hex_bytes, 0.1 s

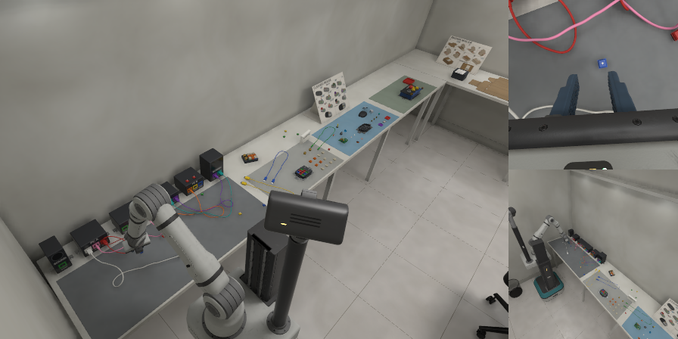R -481 1333 914, -23 91 36, 85 0 53, 36. Base. Camera 1419, 4 66 75, 100 -6 0

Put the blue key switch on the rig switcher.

7F2812803800800800ACF800800800
